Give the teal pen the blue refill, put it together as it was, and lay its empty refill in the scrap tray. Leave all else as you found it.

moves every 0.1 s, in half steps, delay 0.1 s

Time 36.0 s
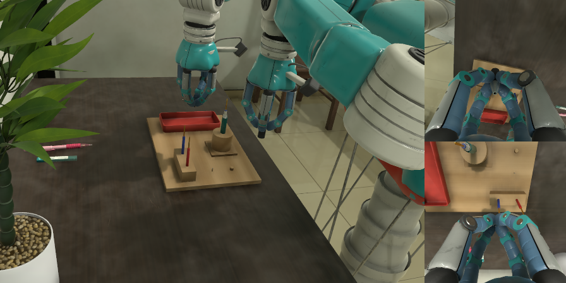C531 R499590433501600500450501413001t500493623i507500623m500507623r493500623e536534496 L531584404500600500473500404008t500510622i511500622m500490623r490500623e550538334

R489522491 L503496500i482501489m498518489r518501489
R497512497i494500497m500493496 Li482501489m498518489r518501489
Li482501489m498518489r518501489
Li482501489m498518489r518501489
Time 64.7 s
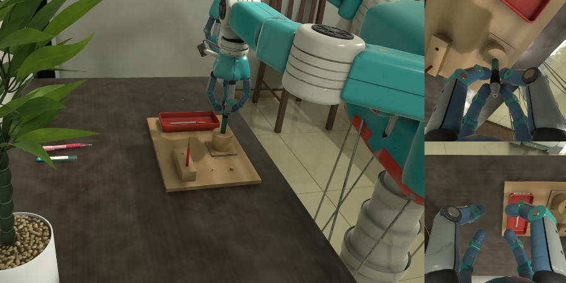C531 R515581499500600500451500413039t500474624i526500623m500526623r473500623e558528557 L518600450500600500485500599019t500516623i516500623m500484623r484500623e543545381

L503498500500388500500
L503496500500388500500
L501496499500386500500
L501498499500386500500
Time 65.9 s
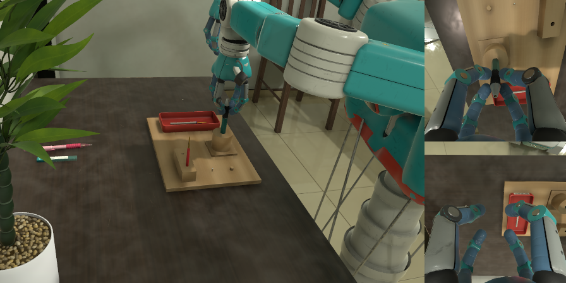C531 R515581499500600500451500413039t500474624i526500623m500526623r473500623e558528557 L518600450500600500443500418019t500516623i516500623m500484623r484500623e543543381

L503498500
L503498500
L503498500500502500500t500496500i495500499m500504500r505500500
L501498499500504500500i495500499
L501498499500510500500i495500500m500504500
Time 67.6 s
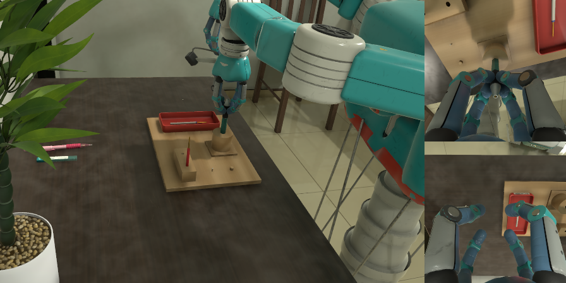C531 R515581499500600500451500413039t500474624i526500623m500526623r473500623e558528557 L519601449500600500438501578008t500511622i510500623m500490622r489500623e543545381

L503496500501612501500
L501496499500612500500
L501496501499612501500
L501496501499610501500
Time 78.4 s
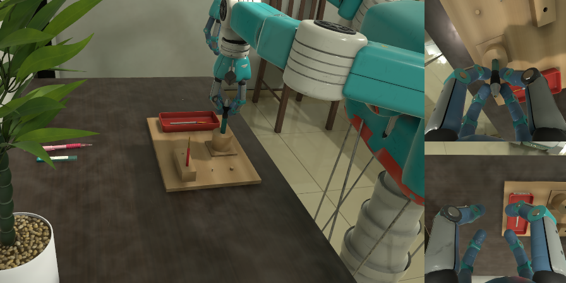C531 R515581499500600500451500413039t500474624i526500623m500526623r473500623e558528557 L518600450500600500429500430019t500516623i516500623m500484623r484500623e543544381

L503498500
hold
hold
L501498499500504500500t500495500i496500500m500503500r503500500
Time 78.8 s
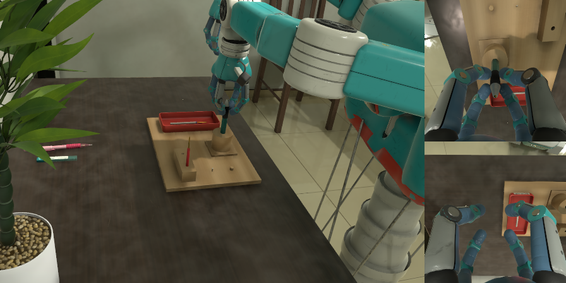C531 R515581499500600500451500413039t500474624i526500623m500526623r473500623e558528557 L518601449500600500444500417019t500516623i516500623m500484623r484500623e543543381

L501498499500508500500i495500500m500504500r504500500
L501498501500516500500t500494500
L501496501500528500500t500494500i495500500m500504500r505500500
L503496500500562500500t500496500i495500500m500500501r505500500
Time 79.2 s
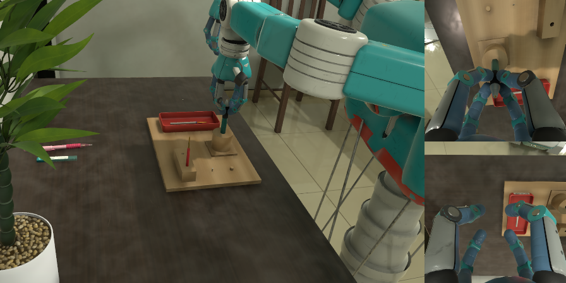C531 R515581499500600500451500413039t500474624i526500623m500526623r473500623e558528557 L518601450500600500437500422011t500511624i512500623m500487623r487500623e543544381

L501498499500594500500t500498499i498500499m500501499r501500499
L501498499500608500500t500494496i491500495m500509495r508500495
L501498501500612500500t500489493i484500490m500517490r515500490
L501498501500614500500t500486491i481500487m500520488r520500488
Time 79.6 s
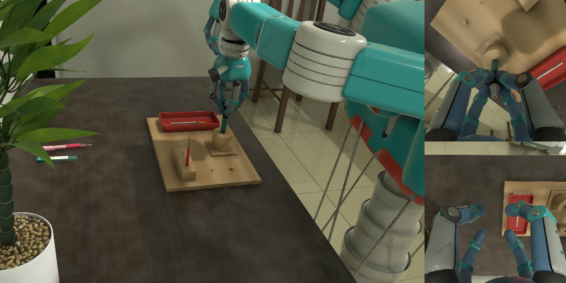C531 R515581499500600500451500413039t500474624i526500623m500526623r473500623e558528557 L518601449500600500402500479009t500510623i511500623m500487623r488500623e543544381

L503496500499612501500r519500489
L503496500499612501500i482500489r518500489
L503496500500614500500
L503496500500614500500
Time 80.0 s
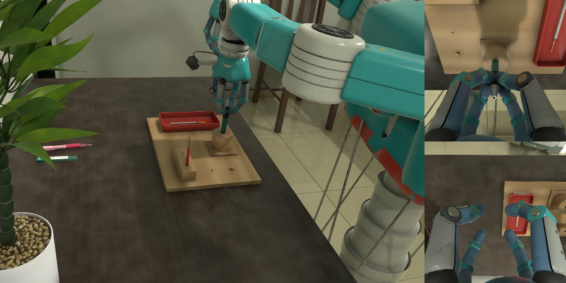C531 R515581499500600500451500413039t500474624i526500623m500526623r473500623e558528557 L518601450500600499419500559008t500509623i510500622m500488622r489500622e543545381

L501496499500612500500
L501496499500612500500
L501496499500614500500
L501496499500614500500
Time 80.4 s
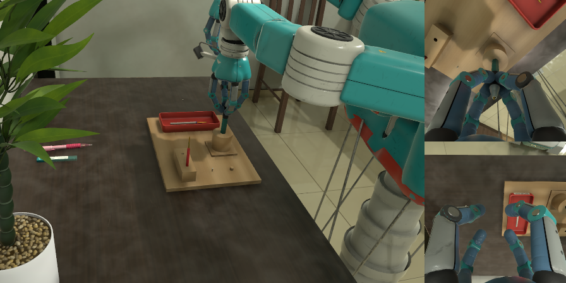C531 R515581499500600500451500413039t500474624i526500623m500526623r473500623e558528557 L518601450500600500489500599008t500509623i510500622m500488622r489500622e543546381

L501498499500614500500
L501498499500612500500
L501496499500608500500
L501496499500590500500
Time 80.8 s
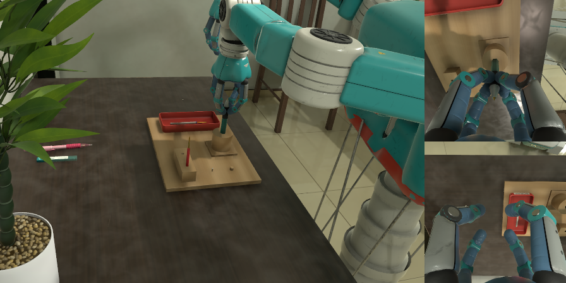C531 R515581499500600500451500413039t500474624i526500623m500526623r473500623e558528557 L518601449500600500566500575008t500509623i510500622m500488622r489500622e543547381

L500498500500570500500
L500498500499558501500
L503496500499556501500
L503496500500556500500
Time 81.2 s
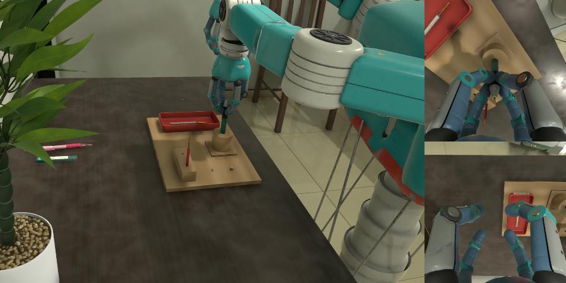C531 R515581499500600500451500413039t500474624i526500623m500526623r473500623e558528557 L518601449500600499595500532008t500509623i510500622m500488622r489500622e543547381

L500496500500556500500
L500498500500556500500
L500498500500556500500
L500498500500556500500t500488493i483499489r518499489
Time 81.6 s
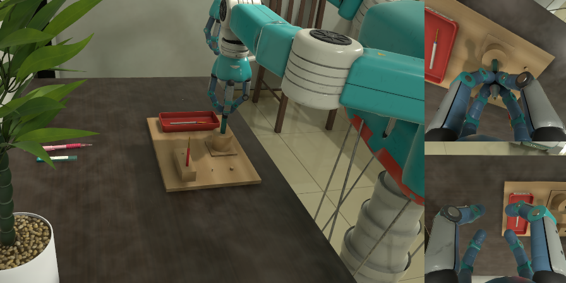C531 R515581499500600500451500413039t500474624i526500623m500526623r473500623e558528557 L519601450500600500600500490007t500509623i509500622m500488622r489500622e543547381

L500498500500556500500i483499489r518499489
L500496500501556501500i483499489r518499489
L499498499501554501500i483499490m499520488r518499489
L499498499500540500500i483499489m499519488r518499489
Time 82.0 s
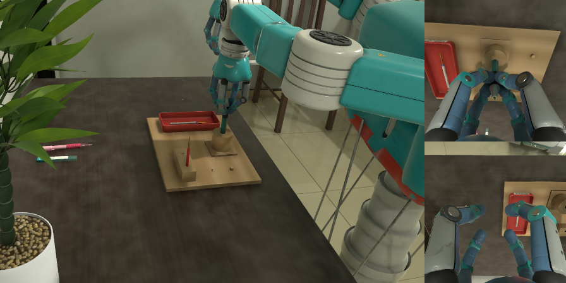C531 R515581499500600500451500413039t500474624i526500623m500526623r473500623e558528557 L519601450500600500587500451008t500509623i510500622m500488622r489500622e543547381

L503498500500480500500i482498489r518499489
Li482499489m499518489r517499490
Li482499489m499518489r517499489
Li482499489m499518489r517499489
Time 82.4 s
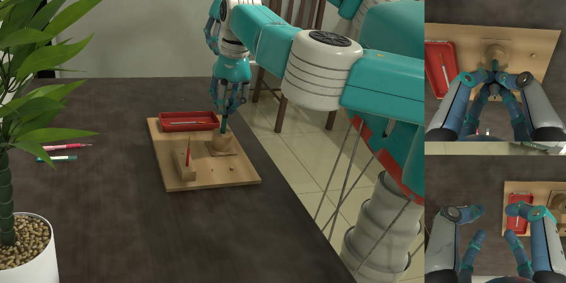C531 R515581499500600500451500413039t500474624i526500623m500526623r473500623e558528557 L519601449500600500589500455007t500509623i510500623m500489622r489500622e543547381

Li482499489m499519489r517499490
L501496501t500493496i491499495m500510495r509499495
Lt500501500i499500500m500501500r500500501
L503494500t500502500i501500500m500499500r499500500
L503492500t500502500i503500500m500497500r498500500
L503484500t500503499i504500499m500496499r497500499
L501470501t500508500i508500500m500492500r492500500
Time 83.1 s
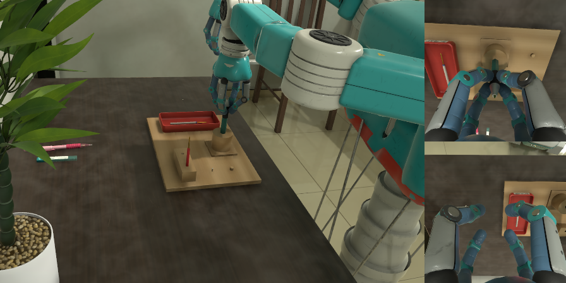C531 R515581499500600500451500413039t500474624i526500623m500526623r473500623e558528557 L519600450500600500589500455013t500512623i512500623m500486623r487500623e543547381

L500456500t500516500i516500500m500484500r483500500
L501446499497500500500t500522501i522500501m500478501r478500501
L503436486t500518500m500484500r483500500
L505422462500500500500m500490500
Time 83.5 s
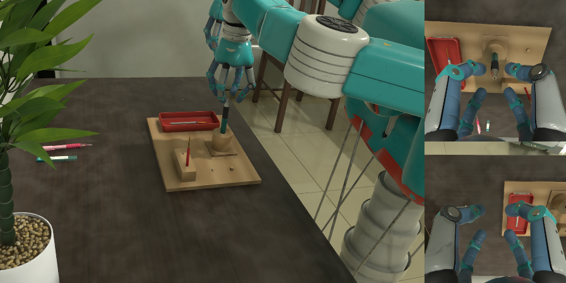C531 R515581499500600500451500413039t500474624i526500623m500526623r473500623e558528557 L519590449500600499589500455046t500530624i528500623m500470623r471500623e543543381

L506426431
L506444403r498500500
L506466400
L507482418
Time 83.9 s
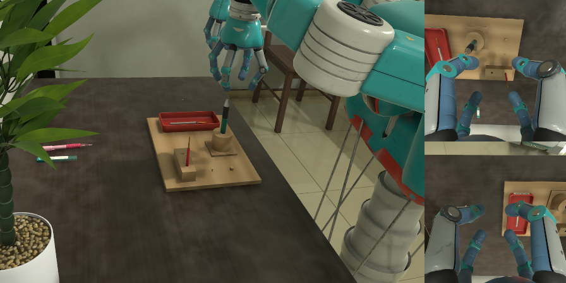C531 R515581499500600500451500413039t500474624i526500623m500526623r473500623e558528557 L519577433500600500589500455059t500537623i536500624m500464623r464500623e543535368

L505488445
L502494470
L502496487
hold
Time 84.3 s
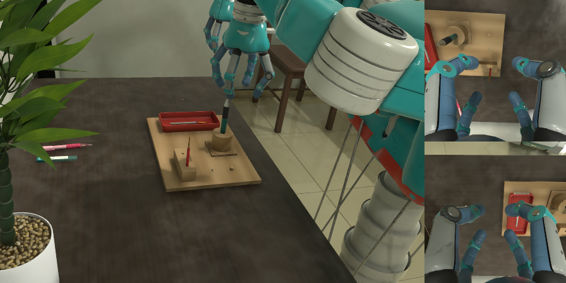C531 R515581499500600500451500413039t500474624i526500623m500526623r473500623e558528557 L520576422500600500589500455059t500537623i536500624m500464623r464500623e544535356

hold
L503498500
hold
hold
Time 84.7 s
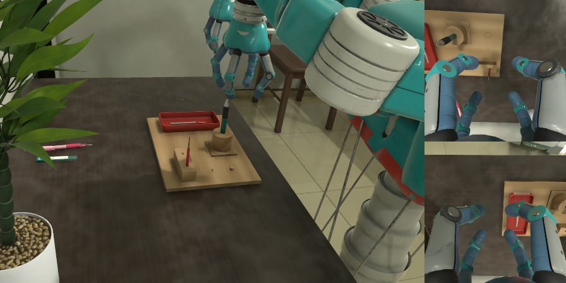C531 R515581499500600500451500413039t500474624i526500623m500526623r473500623e558528557 L520576422500600500589500455059t500537623i536500624m500464623r464500623e544535355

hold
hold
hold
hold
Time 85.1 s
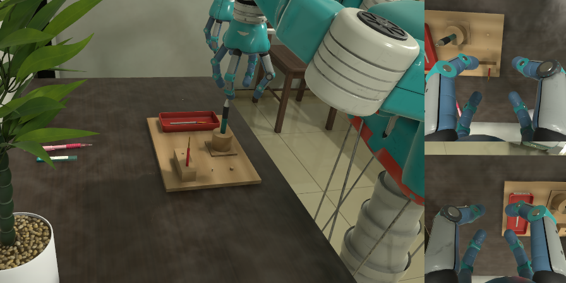C531 R515581499500600500451500413039t500474624i526500623m500526623r473500623e558528557 L520576422500600500589500455059t500537623i536500624m500464623r464500623e544535355

done
